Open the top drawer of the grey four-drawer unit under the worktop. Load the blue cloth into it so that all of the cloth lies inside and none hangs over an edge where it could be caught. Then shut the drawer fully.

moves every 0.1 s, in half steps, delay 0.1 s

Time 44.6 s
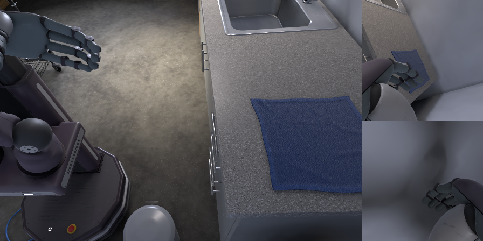C551 R303583274595509472470541414114t515476637i521609641m504609641r487610636l472611618e250573403 L451545318571510430438462431114t515524637i521391641m504391641r487390636l472389618e313574337

hold
Lm500502500
Li498500500m500520499r500512501l500503502
Li496500500m500552482r501549491l498528508
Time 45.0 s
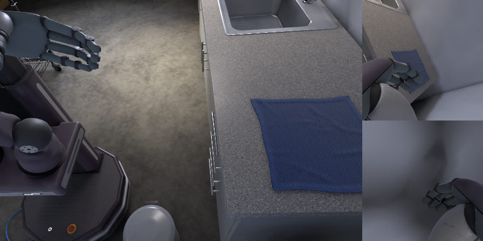C551 R303583274595509472470541414114t515476637i521609641m504609641r487610636l472611618e250573403 L451545318571510430438462431114t515524637i521391641m504397640r487393636l472390619e313574337

Li495500500m502564459r502570464l501567494
Li496500500m503547445r504558438l505574459
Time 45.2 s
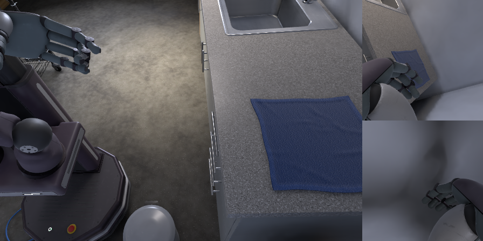C551 R303583274595509472470541414114t515476637i521609641m504609641r487610636l472611618e250573403 L451545318571510430438462431092t515525637i517391641m504445620r489442624l471425626e313574337

Lr502527452l506543439
Lr502505474l504510455
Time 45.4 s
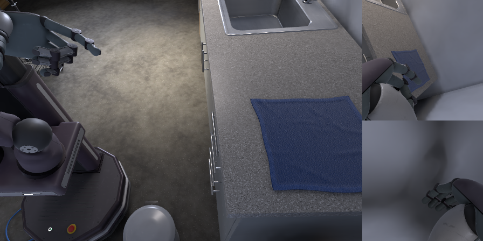C551 R303583274595509472470541414114t515476637i521609641m504609641r487610636l472611618e250573403 L451545318571510430438462431082t515525637i515391641m507464585r491468579l476471582e313574337

Lm500501495r500500491l501497483
Lr500499495l501499495
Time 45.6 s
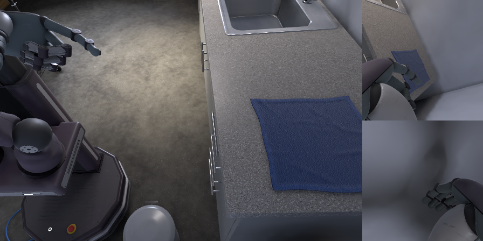C551 R303583274595509472470541414114t515476637i521609641m504609641r487610636l472611618e250573403 L451545318571510430438462431082t515525637i515391641m507465581r491468572l477469565e313574337

Le502502486
Le505506462
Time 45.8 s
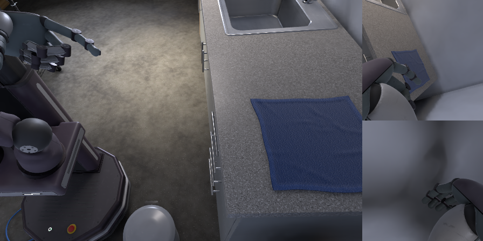C551 R303583274595509472470541414114t515476637i521609641m504609641r487610636l472611618e250573403 L451545318571510430438462431082t515525637i515391641m507465580r491468570l478468563e314574337

Le510510443
Le515510432
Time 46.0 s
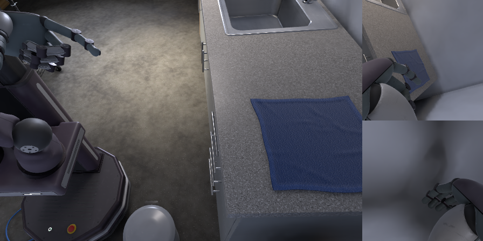C551 R303583274595509472470541414114t515476637i521609641m504609641r487610636l472611618e250574403 L451545318571510431438462431082t515525637i515391641m507465580r491468570l478469563e314575332

Le519512429
Le523512429
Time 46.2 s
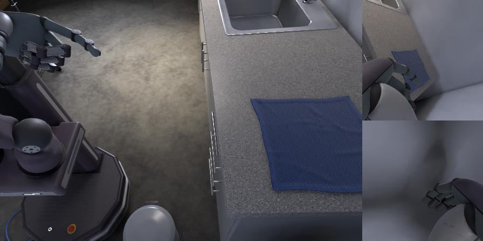C551 R303583274595509471470541414114t515476637i521609641m504609641r487610636l472611618e250573403 L451545318571510431438462431082t515525637i515391641m507465580r491468570l478469563e316576326

Le528514429
Le532516429
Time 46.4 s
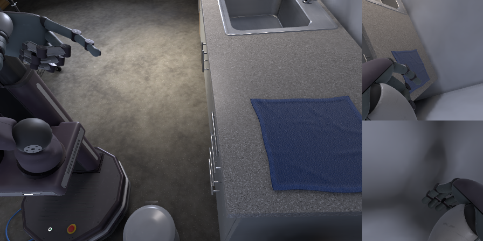C551 R303583274595509471470541414114t515476637i521609641m504609641r487610636l472611618e250573403 L451545318571510431438462431082t515525637i515391641m507465580r491468570l478469563e318577319

L502500501t500498501i500503500e536516431
L507506503503502499500t500489502i500512500
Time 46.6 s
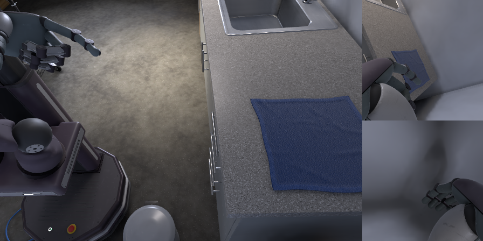C551 R303583274595509471470541414114t515476637i521609641m504609641r487610636l472611618e250574403 L451545318571510431438462431081t515524637i515391641m507465580r491468570l478469562e321579313

L514516507505504498500i500512500e505494503
L529536514510508498500t500487501i500512500e495480538
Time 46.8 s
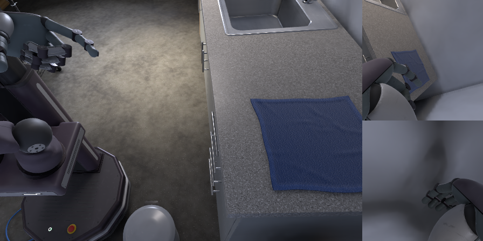C551 R303583274595509472470541414114t515476637i521609641m504609641r487610636l472611618e250573403 L452546318571511430437463431067t515515639i515401641m507465580r491468570l478469562e322579311

L543554521515514496500t500486500i500512500e499468557
L558572526523518493500t500487500i500512500
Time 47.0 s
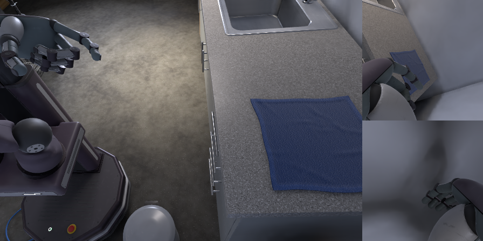C551 R303583274595509472471541414114t515476637i521609641m504609641r487610636l472611618e250573403 L455550320568513428435467432056t515507640i515408641m507465580r491468570l478469562e322576316

L566584530529522490500t500489500i500512500
L572592530533520487500t500488500i500512500
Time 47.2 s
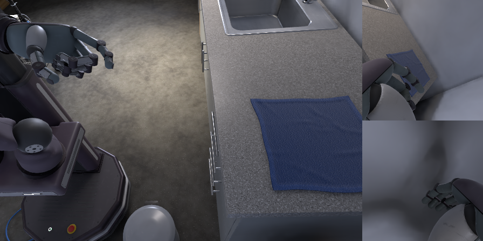C551 R303583274595509472471541414114t515476637i521609641m504609641r487610636l472611618e250573403 L460558322564518425429475434044t515499640i515416641m507465580r491468570l478469562e323572323

L574596531533518483500t500489500i500512500
L574600531534516481500t500492500i500510500
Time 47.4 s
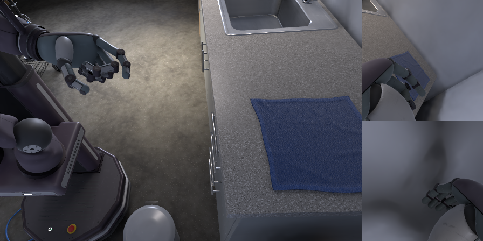C551 R303583274595509472471541414114t515476637i521609641m504609641r487610636l472611618e249573403 L467566325560522423424485437032t515492640i515424641m507465580r491468570l478469562e326567333

L572600530532514480500t500496500i500505500
L567598528532510480500t500496500i500503500
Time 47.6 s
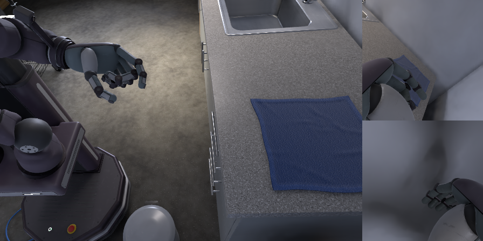C551 R303583274596509472471541414114t515476637i521609641m504609641r487610636l472611618e249573403 L473575328557526423420496440026t515488640i515429641m507465580r491468570l478469562e330563346

L561594525532506480500t500502500i500507499m500500499r500500499
L556590523530502479500t500501500i500501500r500501500
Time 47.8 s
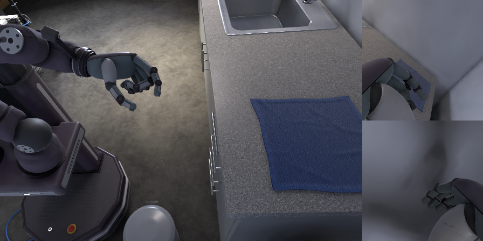C551 R303583274596509472471541413114t515476637i521609641m504609641r487610636l472611618e249573403 L479584330557530424419507442024t515487640i515432640m507465580r491468570l478469562e336560360

L553588519530500479500t500501500i500502500r500501500
L551588518530498479500t500497500i500497501r500500501
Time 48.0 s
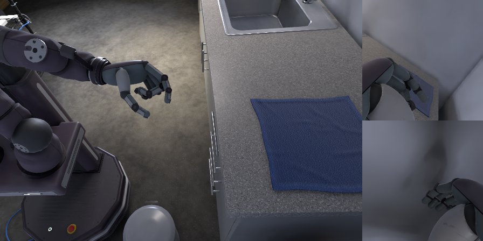C551 R303583274596509472471541413114t515476637i521609641m504609641r487610636l472611618e249573403 L484592332559534427419517443025t515488640i515432640m507465579r491468570l478469562e343560374

L549588517530496479500i500498500m500500501
L546586515530494479500
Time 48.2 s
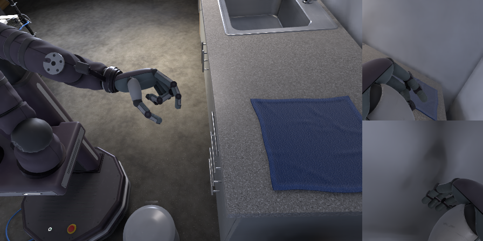C551 R303583274596509472471541413114t515476637i521609641m504609641r487610636l472611618e249573403 L488600335562537430421528445023t515486640i515431641m507465580r491468571l478469562e352562384

L544586515530492479500
L540586515530490479500
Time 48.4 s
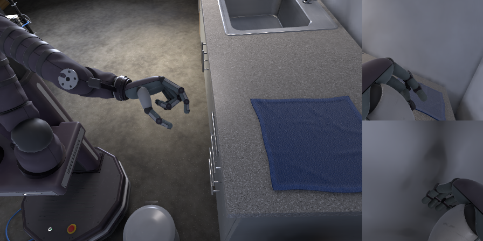C551 R303583274595509472471541413114t515476637i521609641m504609641r487610636l472611618e249573403 L493608336565539435424538447023t515486640i515431640m507465580r491468571l478469562e360563388

L536588513530488479500
L531588513532486480500
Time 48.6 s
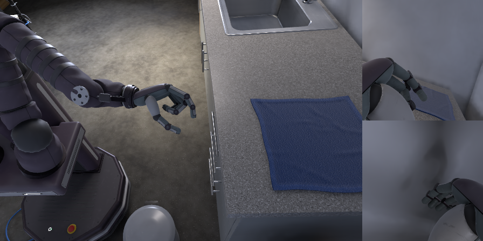C551 R303583274595509472471541414114t515476637i521609641m504609641r487610636l472611618e250573403 L496616338570541441429547448023t515486640i515430640m507465580r491468571l478469562e368562389

L527586513535484479500
L523584513535480479500
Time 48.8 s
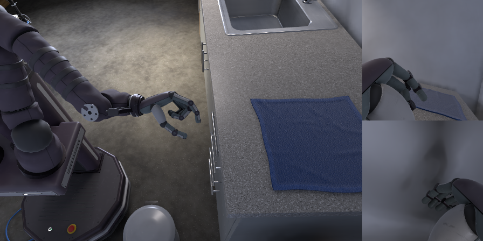C551 R303583274595509472470541414114t515476637i521609641m504609641r487610636l472611618e250573403 L499625340575542449434557451023t515486640i515430640m507465580r491468571l478469562e377561384

L519582511536478482500
L515580510535478483500
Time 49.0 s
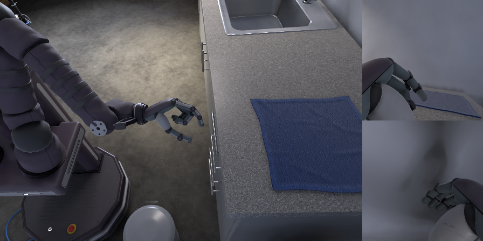C551 R303583274595509472470541414114t515476637i521609641m504609641r487610636l472611618e250573403 L502632341580542458441566453023t515486640i515430640m507465580r491468571l478469562e386560375

L513576511536478484500
L509572509536476486500
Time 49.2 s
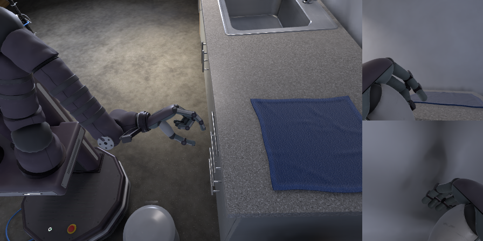C551 R303583274595509471470541414114t515476637i521609641m504609641r487610636l472611618e250573403 L503639343585543468447573457023t515486640i515430640m507465580r491468571l478469562e396561363

L507570508537476487500
L505568507537476489500
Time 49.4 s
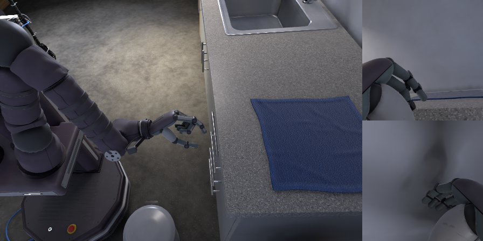C551 R303583274595509471470541414114t515476637i521609641m504609641r487610636l472611618e250573403 L504646344588542479453580462023t515486640i515430640m507465580r491468571l478469562e405564350

L505568509537476491500
L504566506537476491500
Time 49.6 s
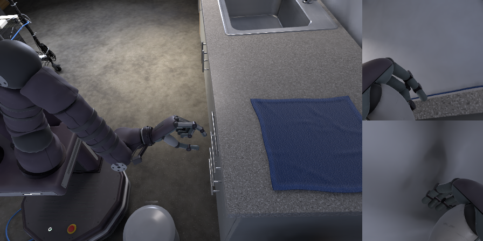C551 R303583274595509471470541414114t515476637i521609641m504609641r487610636l472611618e250573403 L505652346591541491458585469023t515486640i515430640m507465580r491468571l478469562e412569338

L502562505537476491500
L502560505537476491500
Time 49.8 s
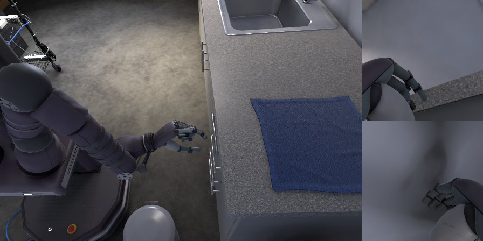C551 R303583274595509471470541414114t515476637i521609641m504609641r487610636l472611618e250573403 L505657347592539502462590476023t515486640i515430640m507465580r491468571l478469562e418576328

L502558505537476491500
L504558506537478493500
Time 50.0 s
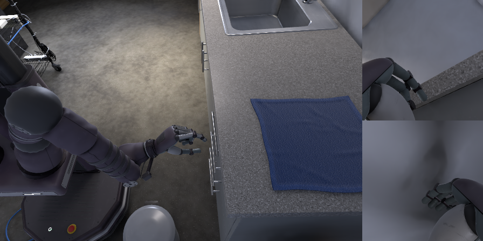C551 R303583274595509471470541414114t515476637i521609641m504609641r487610636l472611618e250573403 L506663348592536513466593484023t515486640i515430640m507465580r491468571l478469562e422584320

L504556506534480494500
L504548506527484495500
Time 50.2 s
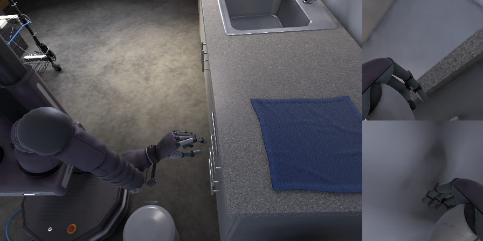C551 R303583274595509471470541414114t515476637i521609641m504609641r487610636l472611618e250573403 L506668349592532523469595492023t515486640i515430640m507465580r491468571l478469562e426592314

L501536503520488496500
L500522504512492497500
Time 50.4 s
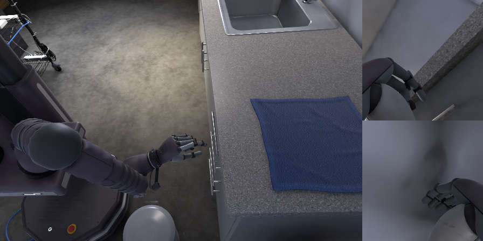C551 R303583274595509472470541414114t515476637i521609641m504609641r487610636l472611618e250573403 L506671350591529529470595498023t515486640i515430640m507465580r491468571l478469562e428598310

L499510502
L499502502502498501500
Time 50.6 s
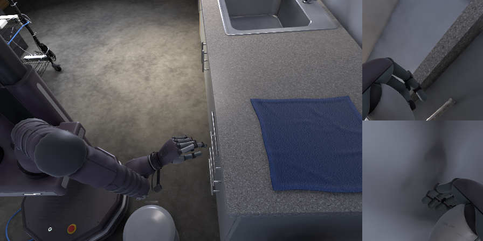C551 R303583274595509472470541414114t515476637i521609641m504609641r487610636l472611618e250573403 L506673350591528531471596500023t515486640i515430640m507465580r491468571l478469562e429600309

hold
L498498499
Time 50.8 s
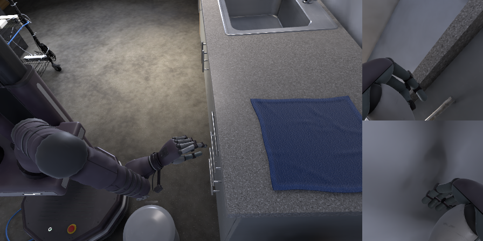C551 R303583274595509472470541414114t515476637i521609641m504609641r487610636l472611618e250573403 L506673350591528531471596500023t515486640i515430640m507465580r491468571l478469562e429600309

L498498499
hold
hold
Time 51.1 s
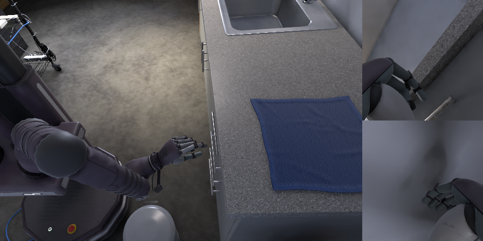C551 R303583274595509472470541414114t515476637i521609641m504609641r487610636l472611618e250573403 L506673350591528531470596500023t515486640i515430640m507465580r491468571l478469562e429600309

L497494501
hold
hold
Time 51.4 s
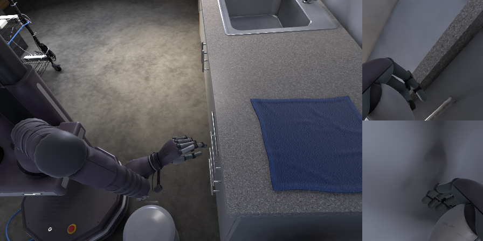C551 R303583274595509472470541414114t515476637i521609641m504609641r487610636l472611618e250573403 L506673350591528531470596500023t515486640i515430640m507465580r491468571l478469562e429599309

L498498499
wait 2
L509498504t500495500i500505500
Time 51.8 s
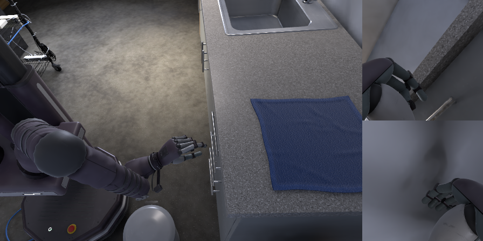C551 R303583274595509472470541414114t515476637i521609641m504609641r487610636l472611618e250573403 L506673350591528531470595500023t515486640i515430640m507465580r491468571l478469562e429599309

L520498510
L537500516t500499500i500501500r500500499
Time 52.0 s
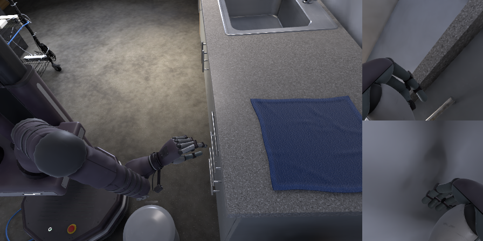C551 R303583274595509472470541414114t515476637i521609641m504609641r487610636l472611618e250573403 L508673351591528531470596500018t515482640i515434641m507465580r491468571l478469562e429600309

L550502520t500492499i501508498m500500498r500500498l500500499
L554506522t499500500i500501500m500500499r500500499l500499500
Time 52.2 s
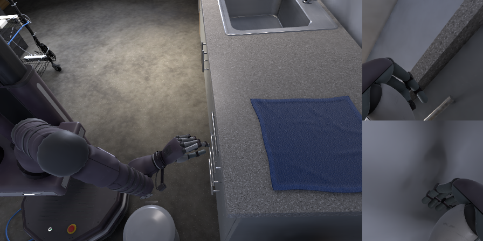C551 R303583274595509472470541414114t515476637i521609641m504609641r487610636l472611618e250573403 L512673352591528531470596500016t515481640i515436640m507465580r491468570l478469562e431601310

L550506520t500493499i500507499m500500498r500500499l500500499
L538506514t500502500i500497501m500500501r500500501l500500501
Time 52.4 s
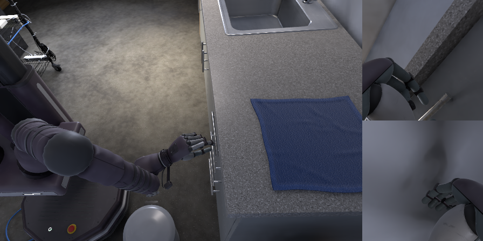C551 R303583274595509472470541414114t515476637i521609641m504609641r487610636l472611618e250573403 L517674354591528531470596500012t515479639i515438640m507465579r491468569l478468562e433603311

L528504511t500502500i500497501
L514502507
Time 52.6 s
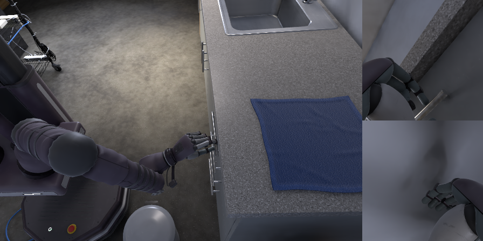C551 R303583274595509472470541414114t515476637i521609641m504609641r487610636l472611618e250573403 L520674355591528531470596500013t515479639i515437640m507465580r491468570l478468563e434604311

hold
hold
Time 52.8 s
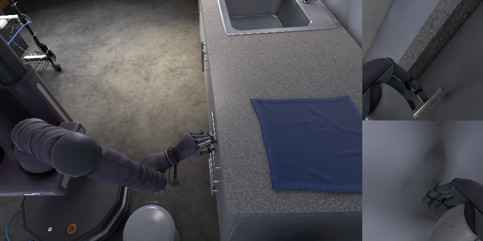C551 R303583274595509472470541414114t515476637i521609641m504609641r487610636l472611618e250573403 L521675355591528531470596500015t515480639i515435641m507465580r491468570l478468563e434605311

L498498499
hold
Lt500495500i500506500
hold
Lt500495500i500506499
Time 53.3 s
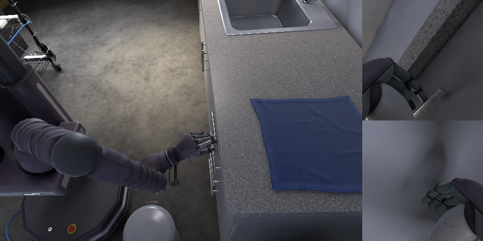C551 R304583274595509472470541414114t515476637i521609641m504609641r487610636l472611618e250573403 L521675355591528531470596500011t515478639i515438641m507465580r491468570l478468563e434605311

Lt500496500i500506499
Lt500497500i500505500
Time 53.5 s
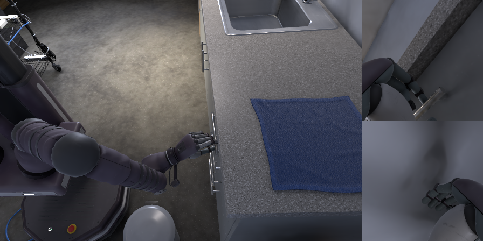C551 R304583274595509472470541414114t515476637i521609641m504609641r487610636l472611618e250573403 L521675355591528531470596500007t515475639i515442640m507465580r491468570l478468563e434605311

Lt500496500i500504500
Lt500496500i500504500
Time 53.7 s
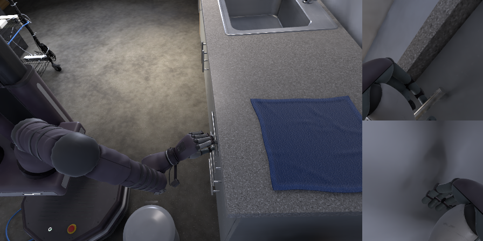C551 R304583274595509472470541414114t515476637i521609641m504609641r487610636l472611618e250573403 L521675355591528531470596500003t515473639i515445641m507465580r491468570l478468563e434605311

Lt500496500i500505500
Lt500496500
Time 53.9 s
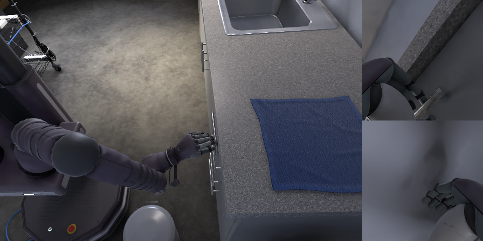C551 R304583274595509472470541414114t515476637i521609641m504609641r487610636l472611618e250573403 L521675355591528531470596500000t515470639i516447641m507465580r491468570l478468563e434605311

Lt500496500i499500500
Lt500496500
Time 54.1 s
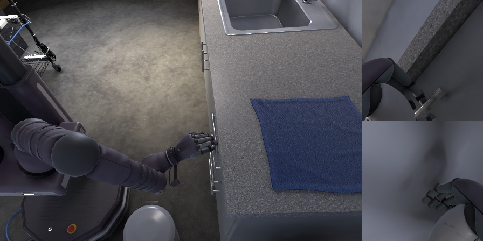C551 R304583274595509472470541414114t515476637i521609641m504609641r487610636l472611618e250573403 L521675355591528531470596500000t515468639i515449641m507465580r491468570l478468563e434605311

Lt500496500
Lt500496500
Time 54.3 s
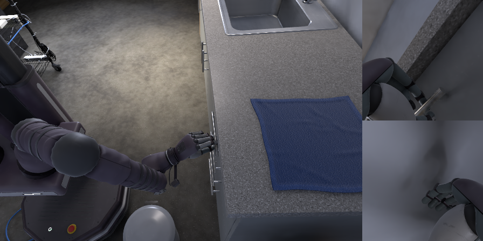C551 R304583274595509472470541414114t515476637i521609641m504609641r487610636l472611618e250573403 L521675355591528531470595500000t515465639i515448641m507465580r491468570l478468563e434605311

Lt500497499i501506498l500500499
Lt501488496i503515494m500500496r500499497l500500497
